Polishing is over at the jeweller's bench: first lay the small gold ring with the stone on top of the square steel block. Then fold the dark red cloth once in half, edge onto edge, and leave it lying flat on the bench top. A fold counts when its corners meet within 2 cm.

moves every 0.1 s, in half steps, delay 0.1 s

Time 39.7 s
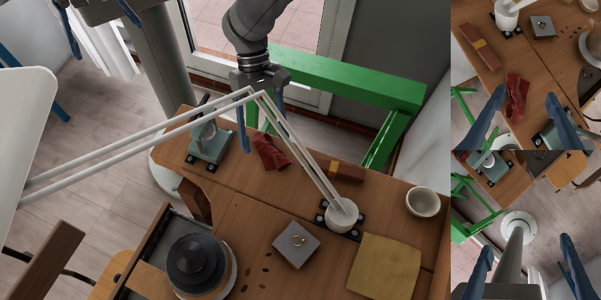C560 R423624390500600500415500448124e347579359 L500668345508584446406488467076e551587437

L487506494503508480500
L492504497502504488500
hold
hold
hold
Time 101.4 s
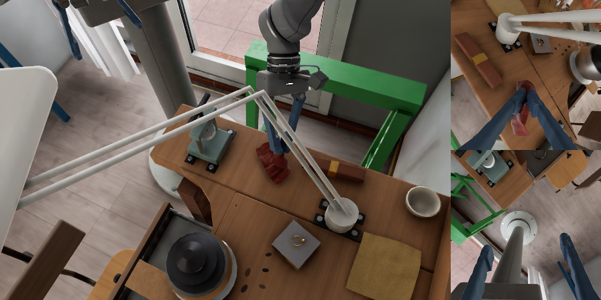C560 R423624390500600500415500448124e347580359 L508665338493577437412466468002e559597447

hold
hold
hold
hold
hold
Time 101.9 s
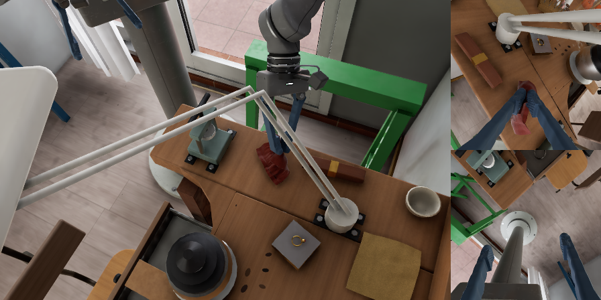C560 R423624390500600500415500448124e347580359 L508665338493577437412466468002e559597447

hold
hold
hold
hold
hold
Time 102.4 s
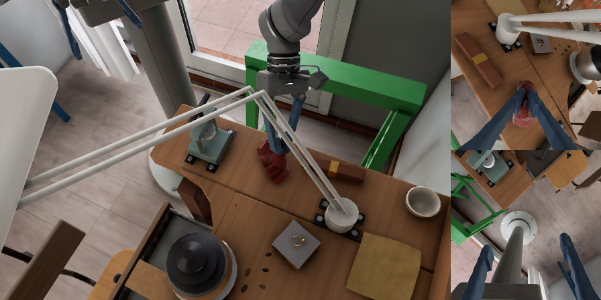C560 R423624390500600500415500448124e347580359 L508665338493577437412466468002e559597447

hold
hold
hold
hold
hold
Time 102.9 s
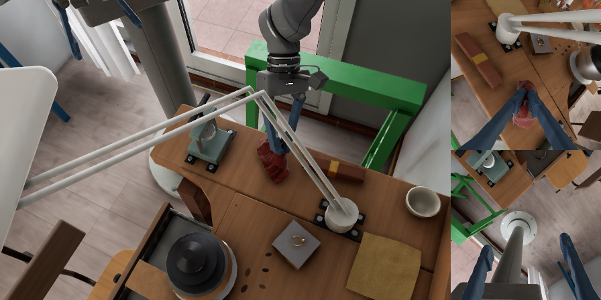C560 R423624390500600500415500448124e347580359 L508665338493577437412466468002e559597447

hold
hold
L505502504499500502500
L511506506498500503500
L519510508497500508500
L527514511497500510500
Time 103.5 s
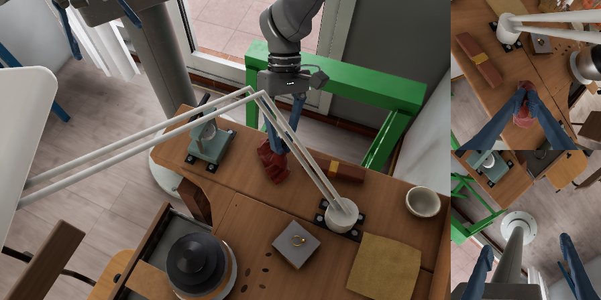C560 R423624390500600500415500448124e347580359 L509666339492577436412465468002e559597448

L530520514498498512500
L528526517498496509500
L522530515500494503500
L517534514503494500500
L513530510504494495500
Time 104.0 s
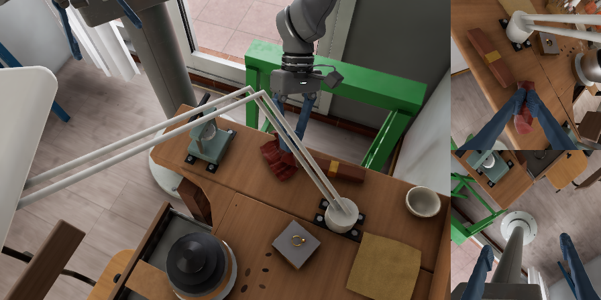C560 R423624390500600500415500448124e347580359 L514670341489575435415459467002e562602454

L508524506503496492500e496496492
L499512502503498490500
L492502494503498487500
L484496488504498482500
L481496482506498477500
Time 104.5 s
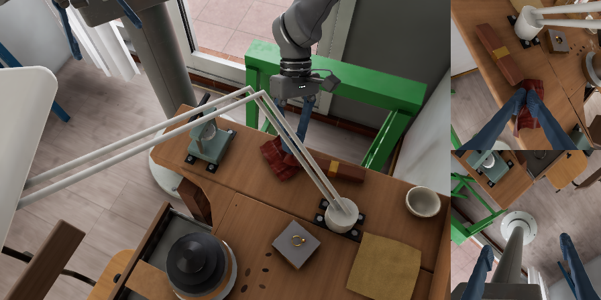C560 R423624390500600500415500448124e347580359 L515674342494577436414464464002e562602452

L477500481507498472500
L477502481507498472500
L478506485504498475500
L482508491502498481500
L488506496502500488500
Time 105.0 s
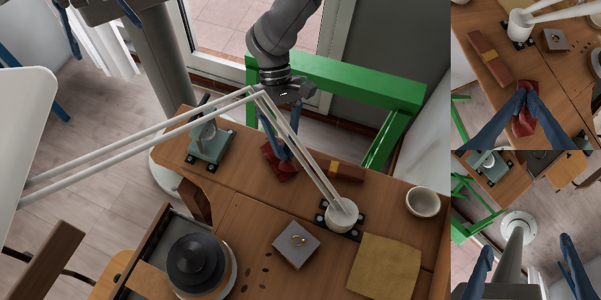C560 R423624390500600500415500448124e347579359 L511674339509579440409481462002e555597440

L494502498
hold
hold
hold
hold
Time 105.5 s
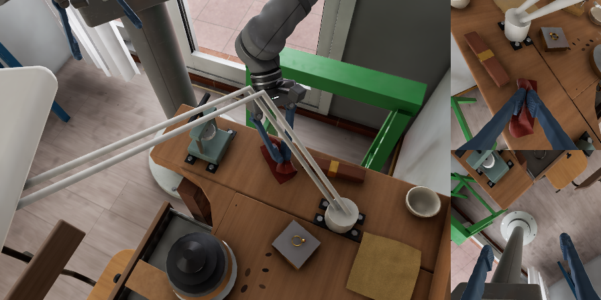C560 R423624390500600500415500448124e347579359 L509675338513579440409486462002e553596437

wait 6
L494502498499500502510
L488502496498500503521
L482502493498500506500
L481502492498500506531
L481502492498500506500
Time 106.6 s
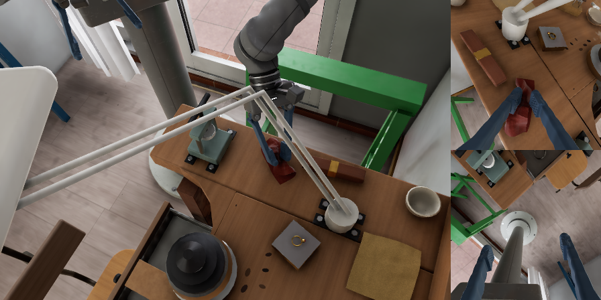C560 R423624390500600500415500448124e347580359 L508675337511579439409484462028e553597436

L481500492498500506507
L482500493498500506500
L487498494
L490498497
L494498498499500502500
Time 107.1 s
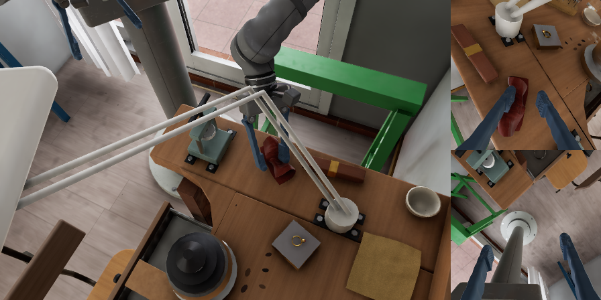C560 R423624390500600500415500448124e347579359 L504675336509578438410480462040e552598435

hold
hold
hold
L498496499500500500503e498492499
L498492499500500500512e498488499
L498486499500500503500
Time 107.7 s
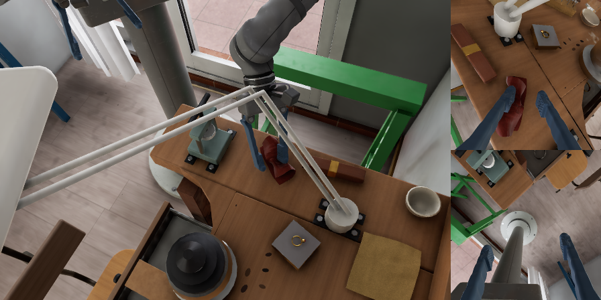C560 R423624390500600500415500448124e347580359 L504675336508578438410479462040e552598435

L502480501502502507525
L508474503
L513470506504502508510
L518472507
L521474506505502504500
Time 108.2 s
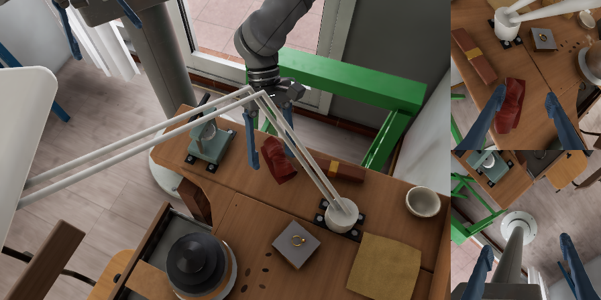C560 R423624390500600500415500448124e347580359 L505670336504579439410476463076e553596437

L516484505
L510490503503500502500
L503498502502500501500
hold
hold
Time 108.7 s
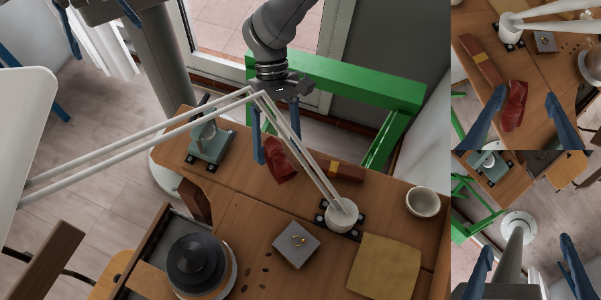C560 R423624390500600500415500448124e347580359 L507667337503580441410476463076e555594440

L501502511501500498460
L501504524503500500460
L502510540504500498460
L500514548507500498500
L499518546508502499460e508492516
L499520537508502499464e503492510
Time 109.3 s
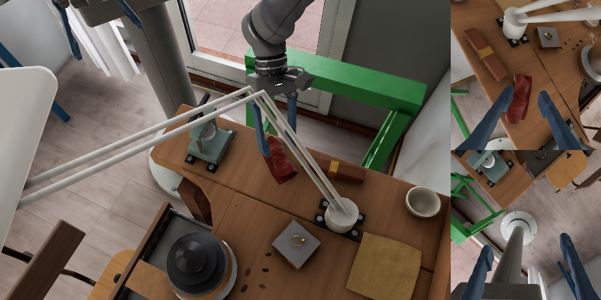C560 R423624390500600500415500448124e347580359 L507669343503581442410477463036e556594443

L497522523507502498500e498496499
L496526512505500497500
L494528501504500495500
L492526497504500495500
L492524494502500494500
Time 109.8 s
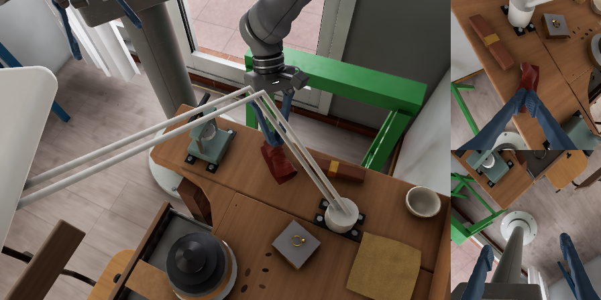C560 R423624390500600500415500448124e347580359 L507673347505584446409481462000e556594443

L493520492502500494500
L496518492
L496514492
hold
hold
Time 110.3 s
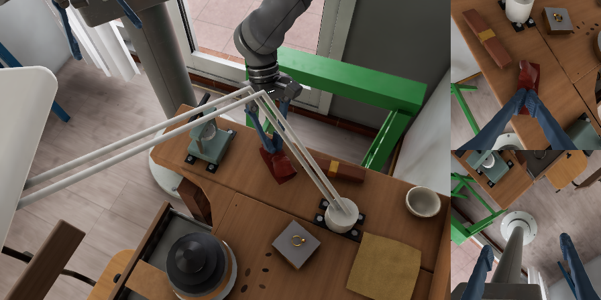C560 R423624390500600500415500448124e347579359 L505678346507585447409484462000e554595439

hold
hold
L501494498
L502486497499500504500
L505474491495500506500
L507468485494500508500
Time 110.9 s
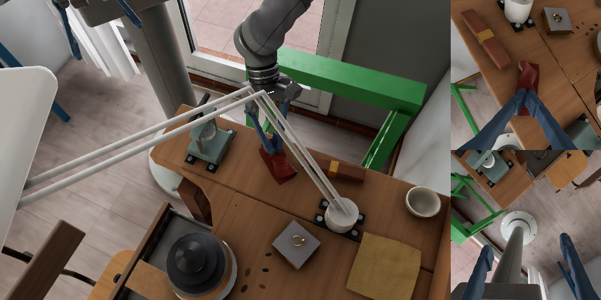C560 R423624390500600500415500448124e347579359 L505677345506584447409483462000e554595438

L514466473491498508500
L520472459491498508500
L524484450490498510500
L523498449490498510500
L517510460491500508500
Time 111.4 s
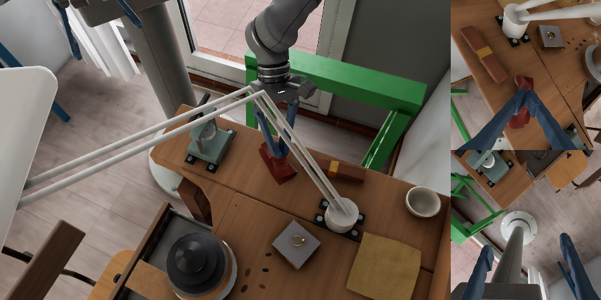C560 R423624390500600500415500448124e347580359 L509671338502581442411475463000e556596441

L510520472493500505500e499518494
L503522480
L501524483499500502500
L501520483
L500516484
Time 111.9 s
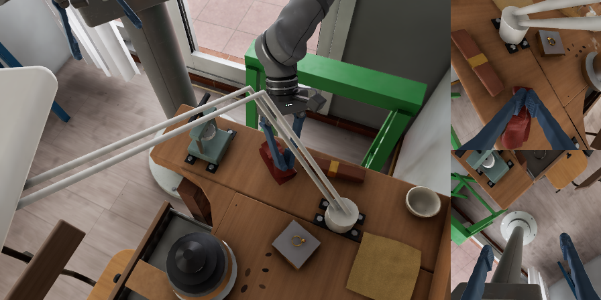C560 R423624390500600500415500448124e347579359 L510675333499580439412471463000e555600439

L498512486
L502510488
hold
hold
hold
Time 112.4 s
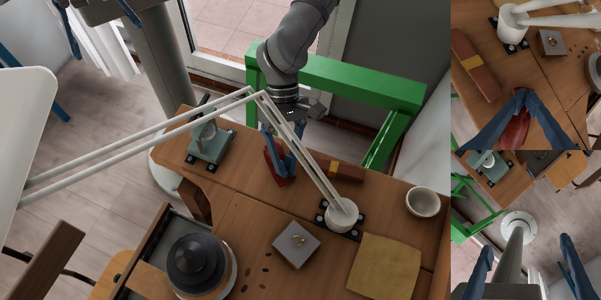C560 R423624390500600500415500448124e347579359 L511678330499579439412471463000e554602437

hold
L500494500
L500488500
L499478502
L496474505500500500525
L495468509
L492464514500500500540
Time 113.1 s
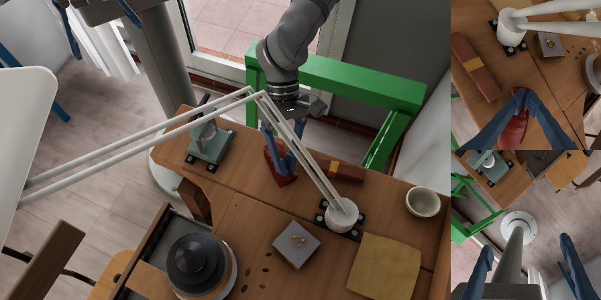C560 R423624390500600500415500448124e347580359 L510675330499579439412471463000e554600438

L491464518501500498540
L488470521502500497540
L487478520501500496532
L488486516502500494500
hold
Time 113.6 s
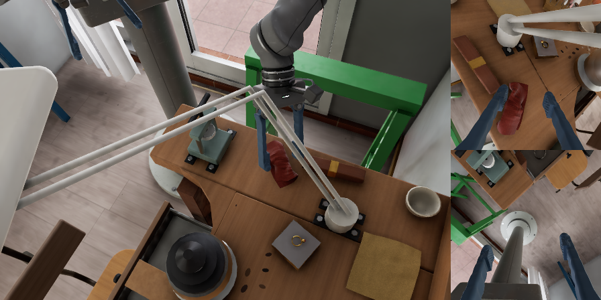C560 R423624390500600500415500448124e347580359 L508668334500580440411472463072e555596440

hold
hold
hold
L501498506499500504500e505496509
L500494513497500510503
L499488527495500519500
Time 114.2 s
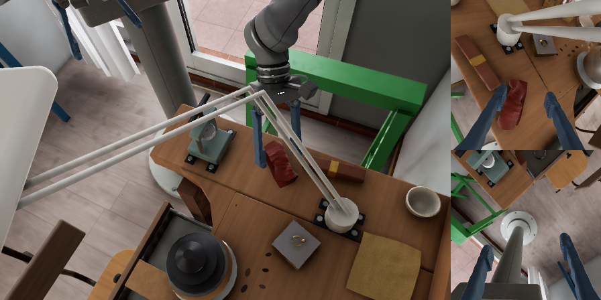C560 R423624390500600500415500448124e347580359 L507667335502580440411474463072e555595439

L499484540493498528505
L499484553491498537500
L500488564490496541507
L501494572489496543500
L500498577492494542500
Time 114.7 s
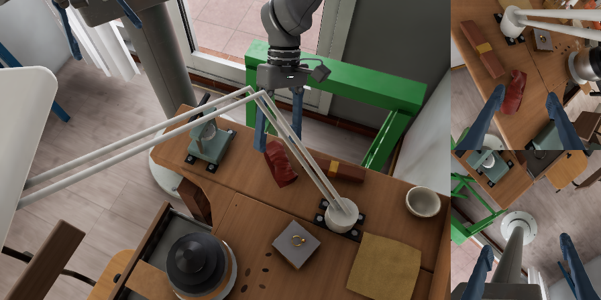C560 R423624390500600500415500448124e347580359 L507665344487576436418455463079e562600453

L501504580493492541500
L500506574493492538500
L501506560495494529500
L499504543497496523500
L500502523e502502532
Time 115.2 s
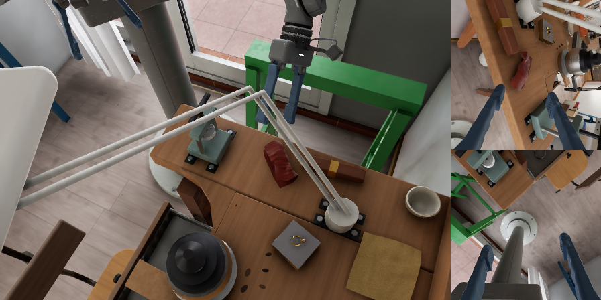C560 R423624390500600500415500448124e347580359 L508665359471566431436433463079e568609475

hold
hold
hold
L500500500
hold
L498500499503500500497
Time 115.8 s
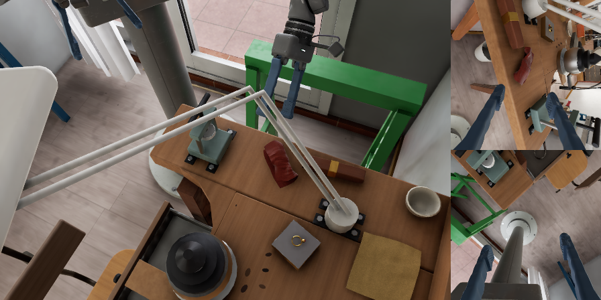C560 R423624390500600500415500448124e347580359 L508665362468564430440429463079e568609479

L500500497506496502500
L498500493515492504494
L497502490524486509500
L496502486533480511496
L495502483537478511500
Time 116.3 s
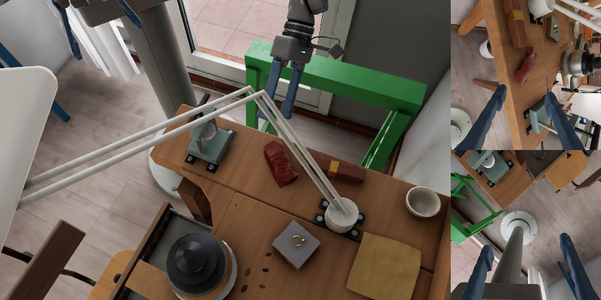C560 R423624390500600500415500448124e347579359 L507666361469569435444431454070e568608476

L492500484540476511496
L492500484541476512500
L492500484541476512496
L494500482541476512500e478470431
L494500482540476514500e475470432
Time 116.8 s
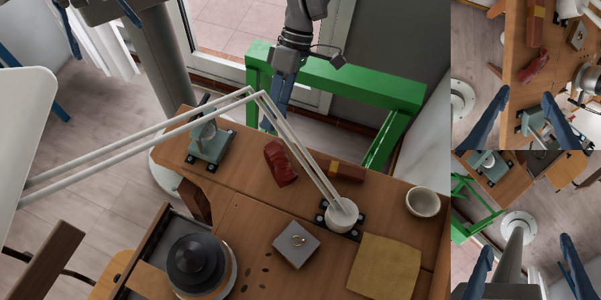C560 R423624390500600500415500448124e347579359 L506666357472583452460444427061e565603463

L494500482540474514500
L496502479539474516497
L499504476535472517500
L501504470531472522500
L503506467527470524500
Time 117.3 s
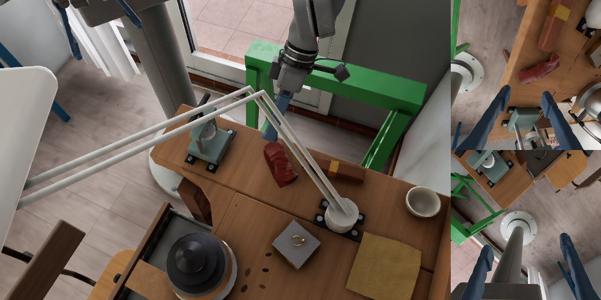C560 R423624390500600500415500448124e347579359 L505666353469590470481463409058e560599449

L504506463526468526497
L504506463526468526500
L504506460524468527500
L506508461524468527500
L503510461524468527500
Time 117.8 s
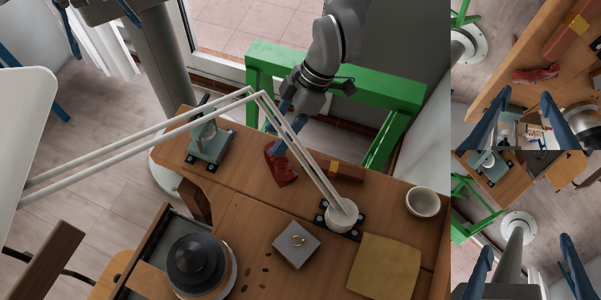C560 R423624390500600500415500448124e347579359 L506667345458588479507481402055e556602440

L501516463524468524500
L499522469521472519497
L499528476516480512500
L498528486511486506497
L498532493507492498497
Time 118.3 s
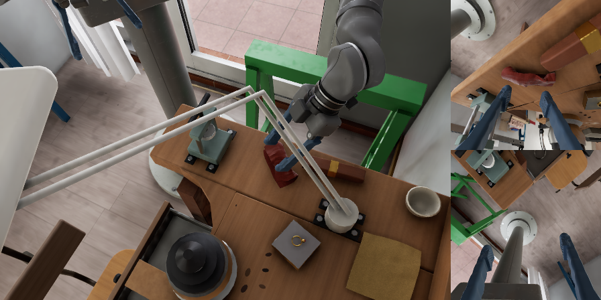C560 R423624390500600500415500448124e347579359 L506671339449584483528498404053e551607432

L498532496503496492500
L497530498502500491500
L496524499502500494500
L494516501
L489508501
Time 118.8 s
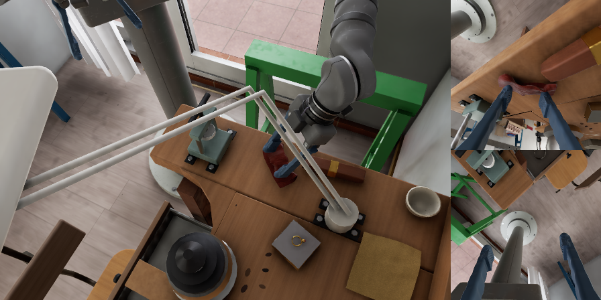C560 R423624390500600500415500448124e347579359 L505677338452586485530500405052e549608430

L480504499499500502500
L473502499498500503500
L470500499498500506500
L472498500498500506500
L476498499498500506500
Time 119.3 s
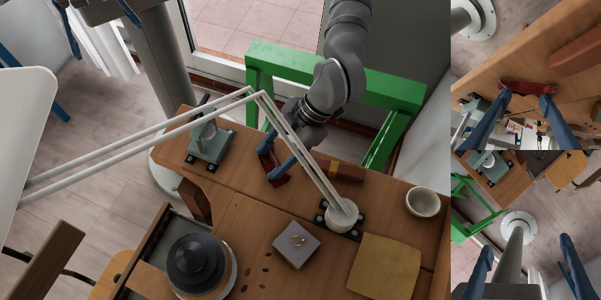C560 R423624390500600500415500448124e347580359 L501678338450585484531500405052e549609429

L483494499498500506500
L490486500498500509500
L499478502497500510504
L506470502497500510500
L513468506498500506512
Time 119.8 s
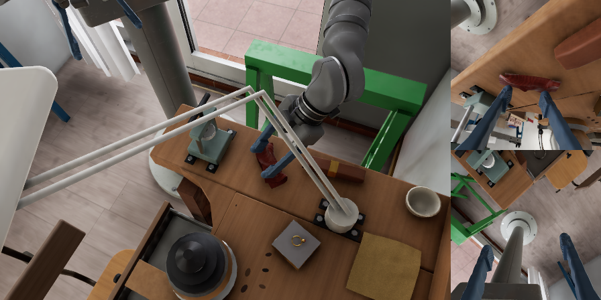C560 R423624390500600500415500448124e347580359 L498675338446582483531500405052e550610430

L522472507500500500500
L527480508501500496507
L527490508
L519496508501500496500
hold
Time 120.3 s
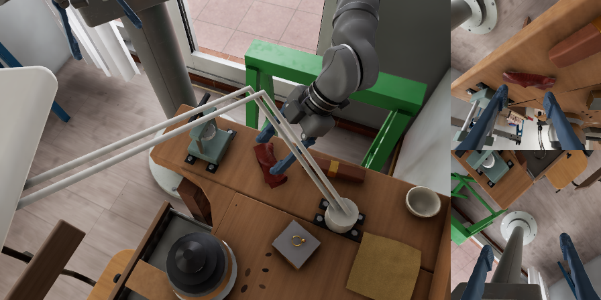C560 R423624390500600500415500448124e347580359 L503671340446582482531500405068e552608433

hold
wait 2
L500500500500504497500
L500500500497510495497
L500498500490518490500
L500498503486526486496
